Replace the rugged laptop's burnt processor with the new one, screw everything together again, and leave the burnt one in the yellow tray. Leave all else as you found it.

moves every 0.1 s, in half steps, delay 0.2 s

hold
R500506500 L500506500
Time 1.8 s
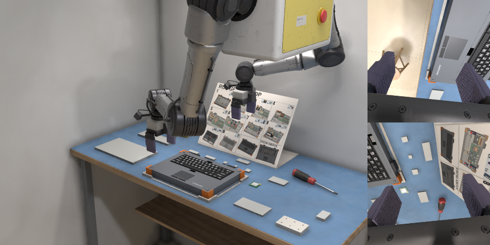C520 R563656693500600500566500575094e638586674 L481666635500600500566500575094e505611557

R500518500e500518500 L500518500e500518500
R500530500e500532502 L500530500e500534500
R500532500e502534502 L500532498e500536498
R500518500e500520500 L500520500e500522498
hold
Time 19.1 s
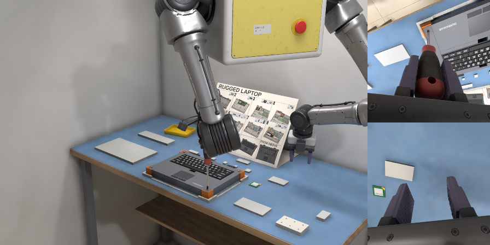C520 R610682637506598517595500468052e659605574 L523661615499600500460499592031e527615534

hold
hold
L502506498500500498500
L502500500500504498500
L502490500500512498500
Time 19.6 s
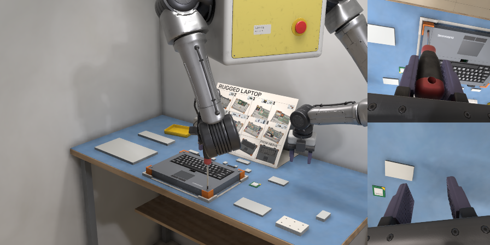C520 R610681637506598517595500468052e659605574 L523661615499600500426499567031e527615534

L502486500500540498500e456512501
L500488500498582498500e412522507
L496492502500610500500e385526516
L498494502500620500500e378522525
L500496502498622498500
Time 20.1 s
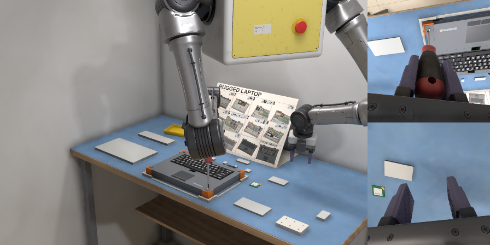C520 R610681637506598517595500468052e659605574 L523659615499600500460500592031e518617534

L500496502498624498500
L500496500500622498500e389502548
L500496500500622500500
L500498500500624500500
L500500502498624498500
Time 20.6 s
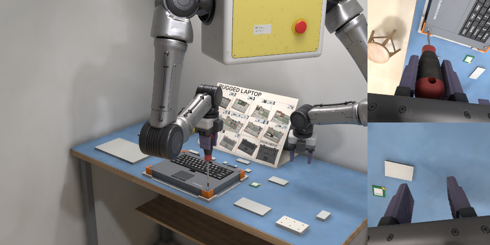C520 R610681637506598517595500468052e659605574 L523658615500600500565500576031e487621543

L500500500498622498500
L500500500498622500500e424478570
L500500500500622500500
L498500500500622500500
L500498500498622498500
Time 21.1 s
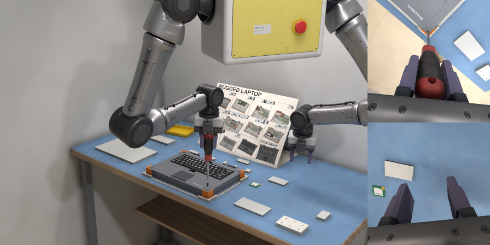C520 R610681637506598517595500468052e659605574 L524658615499600500596501473031e465617559

L500498500498622500500
L500498502500620500500
L500500500500620500500
L500500500498622500500
L500500500498622500500
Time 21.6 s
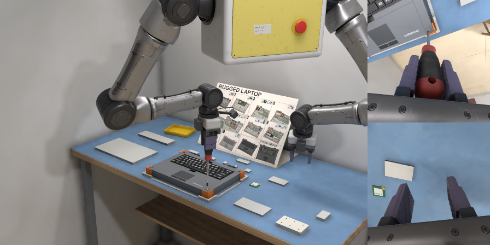C520 R610681637506598517595500468052e659605574 L523658615500600500518501402031e451609577

L500498500498622500500
L498498500498622500500
L498498502498620500500
L500500502498620498500
L500502500498622498500
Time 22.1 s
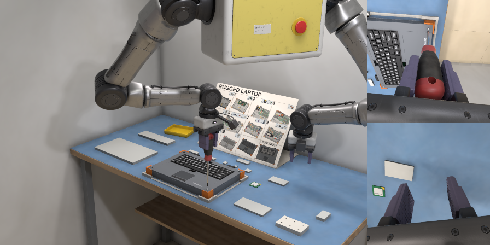C520 R610681637506598517595500468052e659605574 L523658615499600500419499442031e445599596

L500504500500622500500
L498504502500622500500
L500506502498622500500
L500504502498594500500
L500502500500546500500
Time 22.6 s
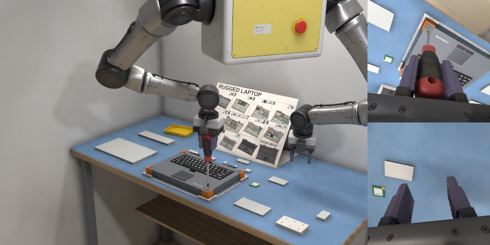C520 R610681637506598517595500468052e659605574 L523659615500600500412500548031e445587614

hold
hold
L500498502
hold
hold
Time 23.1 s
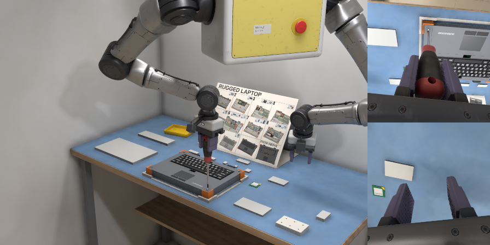C520 R610681637506598517595500468052e659605574 L523659615500600500432500573031e448582622

L498500500
L496502500
L496508500
L498512500500498500500
L500510500500490500500
L502508500500476500500
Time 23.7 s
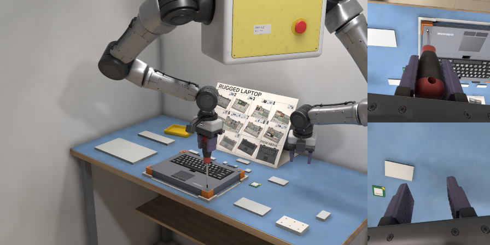C520 R610681637506598517595500468052e659605574 L522660615500600500432500573031e447582621

L502510498500436500500
L502510498502400500500
L502508498502382498500
L502508500502378498500
L502508500502376498500
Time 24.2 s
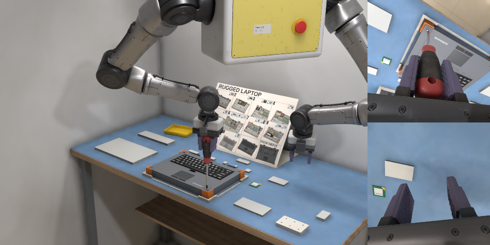C520 R610682637506598517595500468052e659605574 L523660615499600500404499528031e446588614

L502510500504376498500
L502508500504376498500
L502508502504376498500
L502508502504376500500
L500508502504376500500
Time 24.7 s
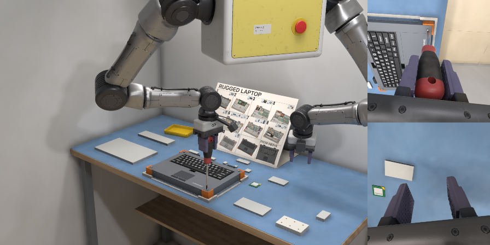C520 R610682637506598517595500468052e659605574 L523660615499600499434498425031e446600595

L500508502502376500500
L500508502502378500500
L500508502504378500500
L500508500504376500500
L498506500502376500500
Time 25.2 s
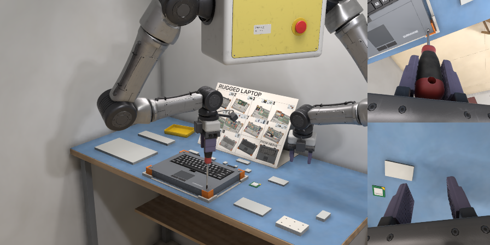C520 R610681637506598517595500468052e659605574 L523660615499600499538499408031e452610577

L498504500500378502500e551526435
L498504500500378502500
L498504500500376502500
L496504498500376502500
L498504498500378500500
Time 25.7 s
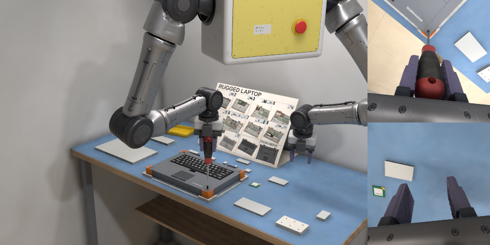C520 R610681637506598517595500468052e659605574 L523661616500600500600500495031e465617559

L498502498500378500500e584510442
L500502498500378500500
L500502498500378500500
L500502498500378500500
L500502498500378500500e613488464
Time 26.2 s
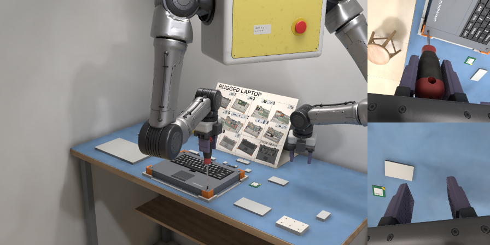C520 R610681637506598517595500468052e659605574 L523661616500600500548500588031e487621543

L500502498500378500500
L500502498500378500500e621476481
L500502498500386500500
L500504498500428500500
L500504500500472498500
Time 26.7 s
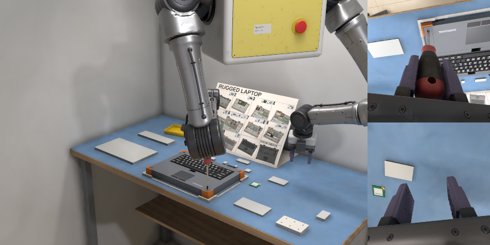C520 R610681637506598517595500468052e659605574 L523661615499600500442500581031e518617534

hold
hold
L502494500500510500500
L500486500500524500500e472510499
L500484502500562500500e434520504
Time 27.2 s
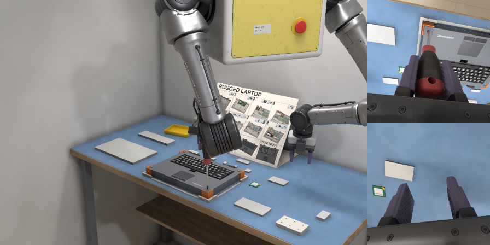C520 R610681637506598517595500468052e659605574 L522661615500600500426500567031e528614534

L498490504500600500500e398526510
L498494502500618500500e381524518
L500494502500622498500
L502494502498622498500e382512538
L502494502498622500500
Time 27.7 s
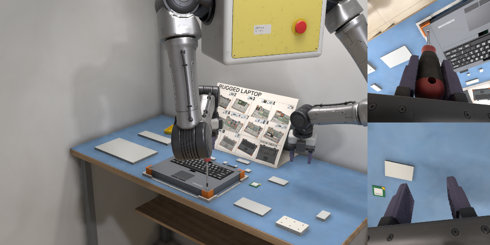C520 R610681637506598517595500468052e659605574 L523658616499600500492500600031e509619535

L500498502498622500500
L502500500498624498500
L502500500498624498500e403490562
L502498500500624498500
L500498500500622498500
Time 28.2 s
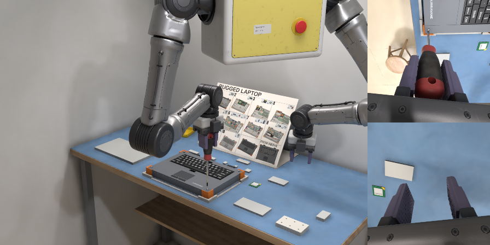C520 R610681637506598517595500468052e659605574 L523657616499600500587501550031e480620547

L502498500498622498500
L502500500498622500500
L500500500498622500500
L500500498498622498500
L500498498498622498500
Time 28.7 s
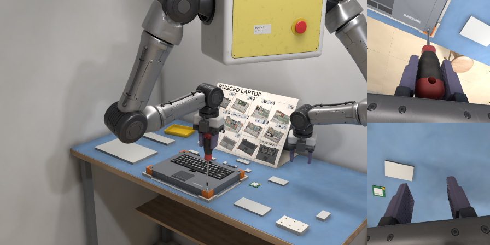C520 R610681637506598517595500468052e659605574 L523657615499600500582501443031e460615564

L500498500500622500500
L498500500500622500500
L498500500498620500500
L498498500498620500500
L500498500498622498500e479456575
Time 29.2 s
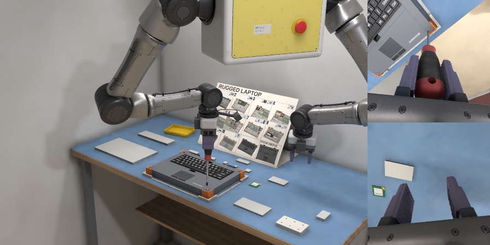C520 R610681637506598517595500468052e659605574 L523657615499600500484500401031e449607582

L500500500498622498500
L498500502500622500500
L498500502500620500500
L498500502498620500500
L500504502498622500500
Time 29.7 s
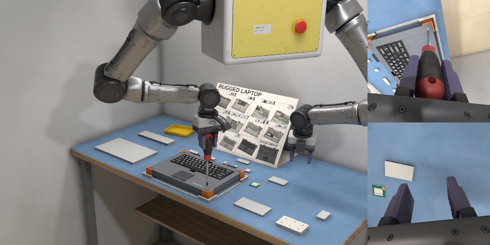C520 R610681637506598517595500468052e659605574 L523657615500600500404500472031e444596601

L500506502500622500500
L500506502498614500500
L498502502498570500500
L500500500500526500500
L500500498500504500500
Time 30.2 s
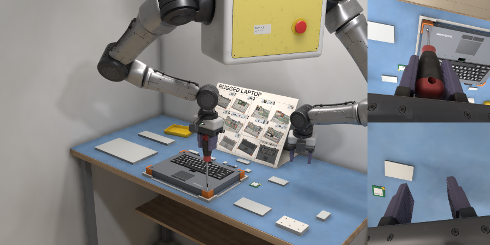C520 R610681637506598517595500468052e659605574 L523659616499600500429500570031e447583620

hold
hold
L500508500
L500514498500498500500
L500512498500490500500
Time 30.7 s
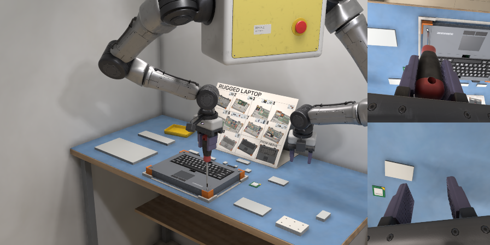C520 R610681637506598517595500468052e659605574 L522659615499600500432500573031e447582622

L500508500500474500500
L500508500500436498500
L502508498502400498500
L502508498502382500500
L504508500502376498500
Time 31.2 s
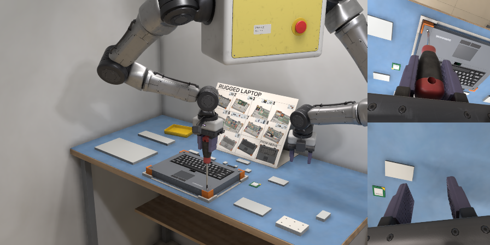C520 R610681637506598517595500468052e659605574 L522660615499600499412500548031e446585618

L502508500502376498500
L502508500504376498500
L502508500504376498500
L500508502504378498500
L500508502502376498500
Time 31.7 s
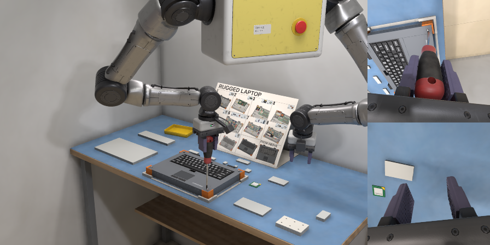C520 R610681637506598517595500468052e659605574 L523660615499600499419499442031e445598599

L500508502502376500500
L500508502504378500500
L500508502504376500500
L498508502504376500500
L498508502502376500500
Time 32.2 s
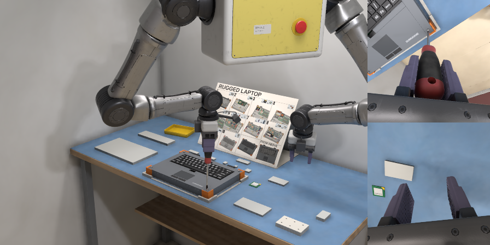C520 R610681637506598517595500468052e659605574 L523660615500600499517499401031e450608581

L498508502502376500500
L498508502502376502500
L498504498502378502500
L498504498500378502500
L496504500500378500500
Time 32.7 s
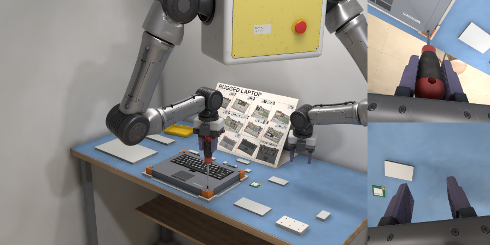C520 R610681637506598517595500468052e659605574 L523660616500600500596500473031e462616562

L498504500500376500500
L498504498500376500500e588510441
L498504498500376500500
L498502498500378500500
L500502498500378500500e610494457
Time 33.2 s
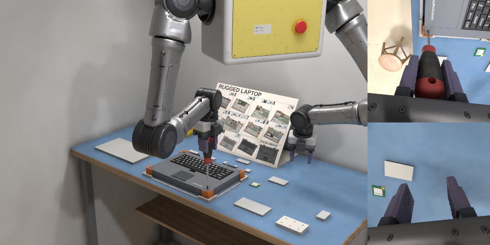C520 R610681637506598517595500468052e659605574 L523661616500600500566500575031e483621545

L500502498500378500500
L500502498500378500500
L500502498500378500500e621476483
L500502498500386500500
L500502498500426498500
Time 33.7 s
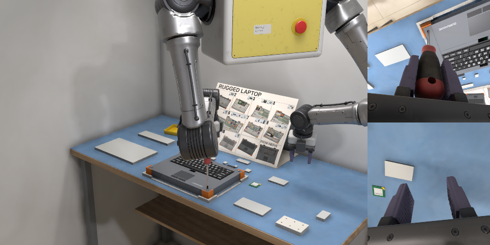C520 R610681637506598517595500468052e659605574 L523661615499600500461500592031e513618535

hold
hold
hold
L500494500500508500500
L500484500500524500500
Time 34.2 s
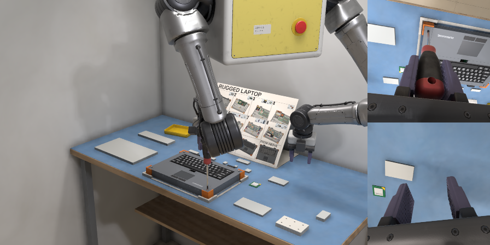C520 R610681637506598517595500468052e659605574 L522661615500600500426500567031e529614534

L500484502500562500500e434520504
L500490504500600500500e392528509
L497494504500618500500e375526519
L498494502498622498500
L500496502498624498500
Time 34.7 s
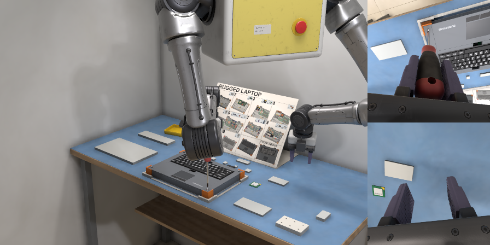C520 R610681637506598517595500468052e659605574 L523658616499600500470499595031e516618534

L502496502500624498500e384508544
L502496502500622500500
L500498500498622500500
L502500500498624498500
L502500500498624498500e409484565
